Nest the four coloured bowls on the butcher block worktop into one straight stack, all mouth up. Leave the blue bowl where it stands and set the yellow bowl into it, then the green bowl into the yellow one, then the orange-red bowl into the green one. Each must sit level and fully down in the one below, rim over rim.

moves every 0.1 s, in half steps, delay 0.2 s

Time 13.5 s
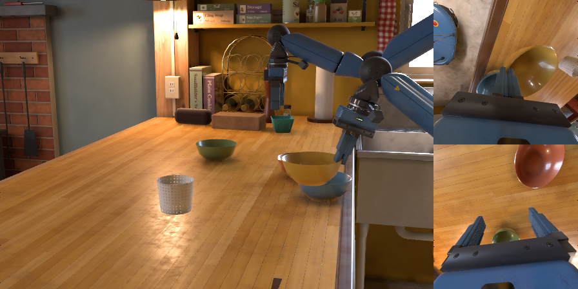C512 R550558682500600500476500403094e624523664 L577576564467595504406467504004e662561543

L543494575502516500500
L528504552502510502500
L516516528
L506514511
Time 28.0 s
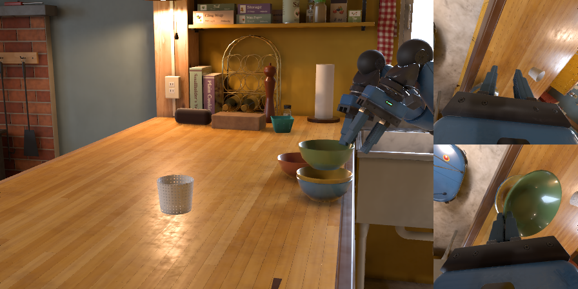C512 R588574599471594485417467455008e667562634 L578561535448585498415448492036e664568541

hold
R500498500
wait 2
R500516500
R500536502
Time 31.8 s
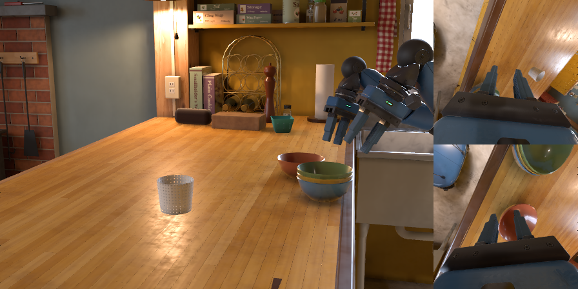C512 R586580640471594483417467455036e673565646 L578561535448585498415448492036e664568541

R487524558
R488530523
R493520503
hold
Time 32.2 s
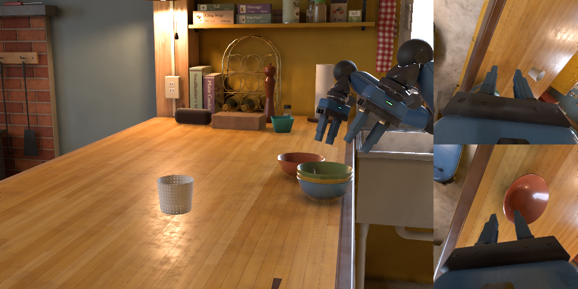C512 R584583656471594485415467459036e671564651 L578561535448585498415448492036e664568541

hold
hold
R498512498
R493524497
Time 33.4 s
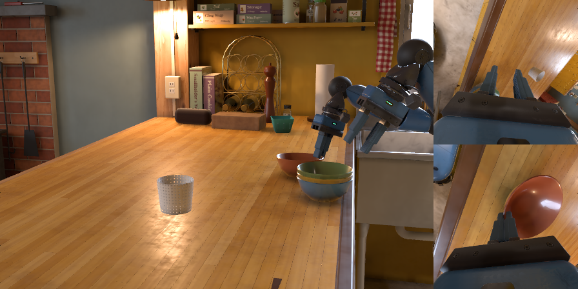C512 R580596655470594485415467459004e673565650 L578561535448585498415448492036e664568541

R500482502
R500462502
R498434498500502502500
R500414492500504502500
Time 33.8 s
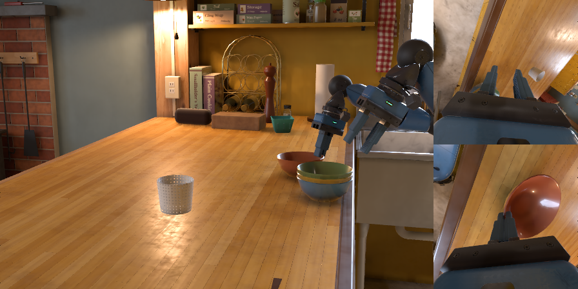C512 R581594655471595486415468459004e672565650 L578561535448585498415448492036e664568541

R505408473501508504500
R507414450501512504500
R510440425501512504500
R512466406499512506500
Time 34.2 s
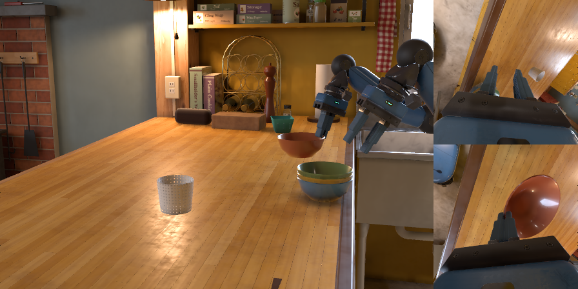C512 R581576651469594488413467463004e667563650 L578561535448585498415448492036e664568541

R515484399499512504500
R517488397499512504500
R517492397498512502500
R517494397498512502500
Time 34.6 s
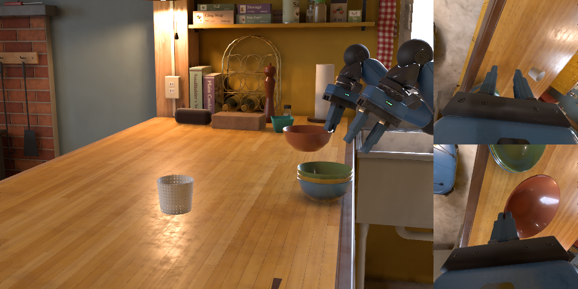C512 R584570631466594492411465471004e667563644 L578561535448585498415448492036e664568541

R515492397498514502500
R515492399498512502500
R516492403496510503500
R516496413498508502500
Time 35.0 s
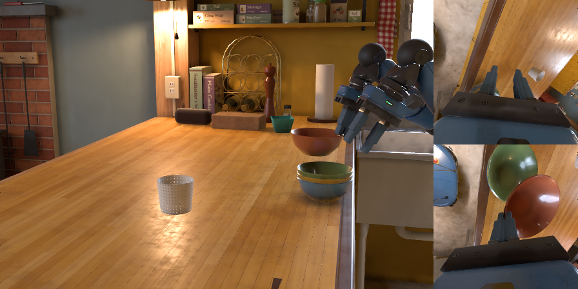C512 R587568608465593496409464481004e667563635 L578561535448585498415448492036e664568541

R511506443500504498500
R507518472501500496500
R502514491502500498500
hold
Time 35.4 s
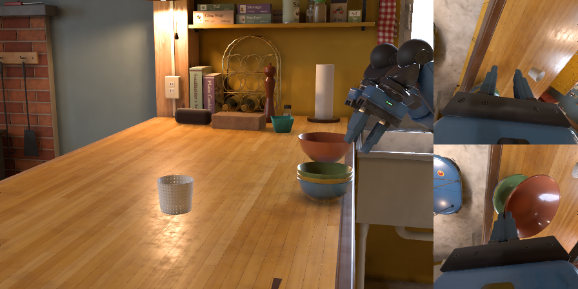C512 R590569593466594497407466486004e666561628 L578561535448585498415448492036e664568541

hold
hold
R502514500
R500534500
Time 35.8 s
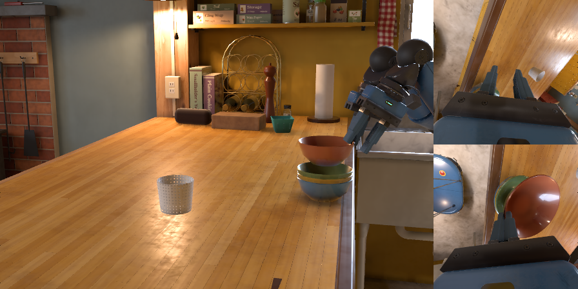C512 R590571592466594498407466485004e666561627 L578561535448585498415448492036e664568541

R500550500
R500554502
R502546502
R502532502498498500500
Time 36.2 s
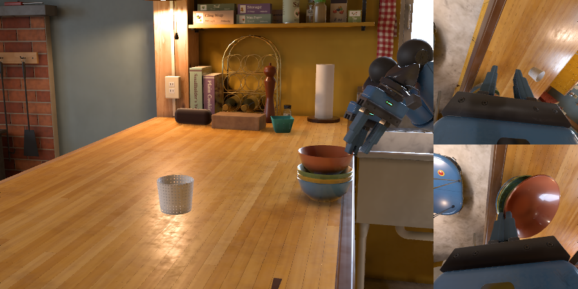C512 R590579592467594498407467485004e669562629 L578561535448585498415448492036e664568541

R499516506498486500500
R501510514500476500500
R502502512500482502500
R503498506
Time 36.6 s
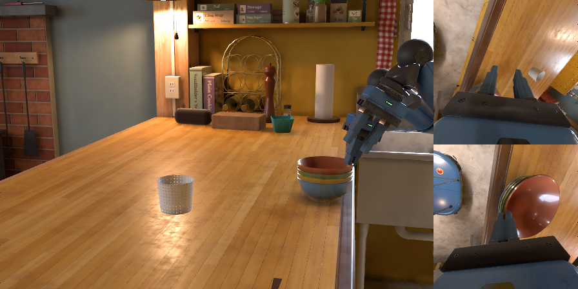C512 R590586593467594495408466479004e672564632 L578561535448585498415448492036e664568541

hold
hold
R500500502502500500532
hold
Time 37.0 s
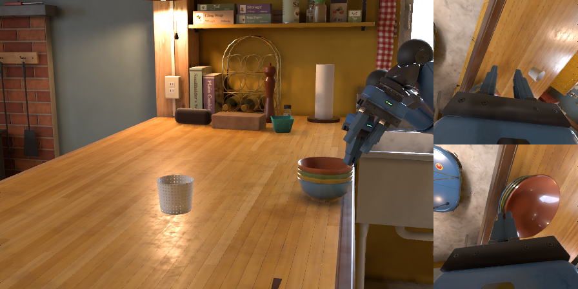C512 R590586594466594493410466474004e673564633 L578561535448585498415448492036e664568541

R502498502500502500500
hold
R500500500500500500500
hold
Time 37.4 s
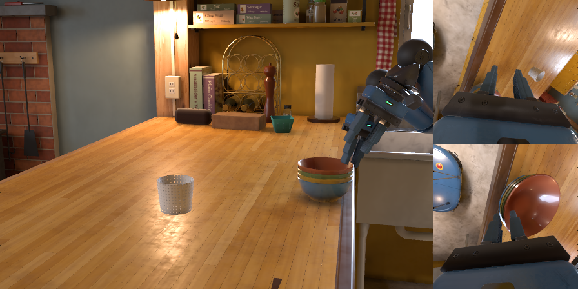C512 R590586594467594493409466474028e673564633 L578561535448585498415448492036e664568541

R502492500
R506480501
R513462502498500502540
R517444503495500507540
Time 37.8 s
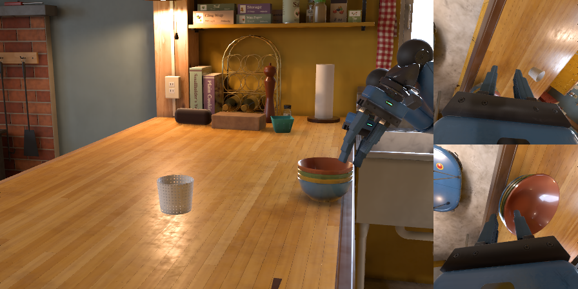C512 R590585594467594493409466474036e673564633 L578561535448585498415448492036e664568541

R515428503492500512540
R513416502491500516540
R510416500490500520540
R508424498489500518540
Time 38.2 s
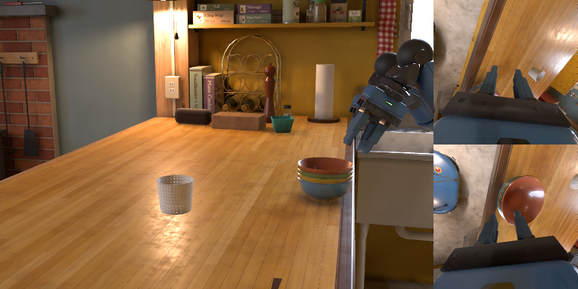C512 R593572595461591489412459476044e673564633 L578561535448585498415448492036e664568541

R506438501492500514528
R502456502496500509500
R502474500
hold
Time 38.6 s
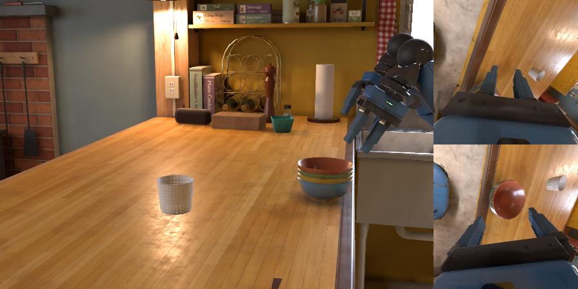C512 R595556595449585483418447479094e673564632 L578561535448585498415448492036e664568541

hold
hold
hold
hold
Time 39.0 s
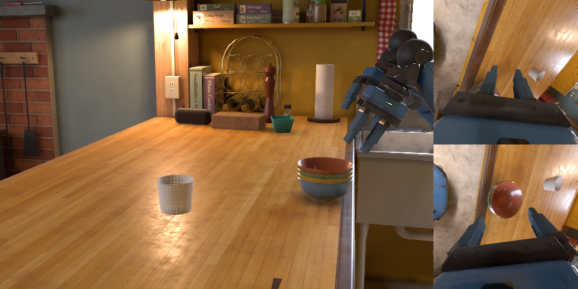C512 R595554595449584483418446479094e672563632 L578561535448585498415448492036e664568541

hold
hold
hold
hold
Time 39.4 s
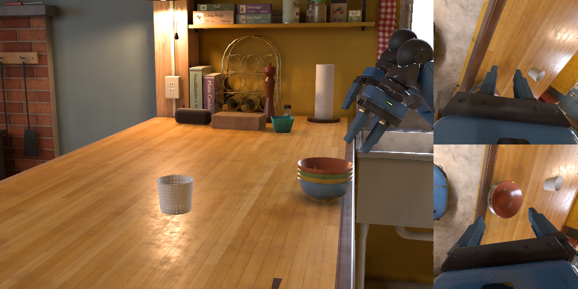C512 R595554595449584483418446479094e672563632 L578561535448585498415448492036e664568541

hold
hold
hold
hold
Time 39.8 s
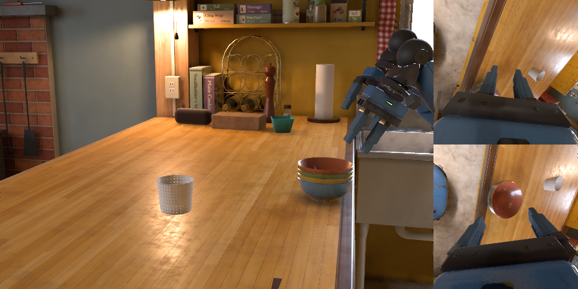C512 R595554595449584483418446479094e672563632 L578561535448585498415448492036e664568541

done
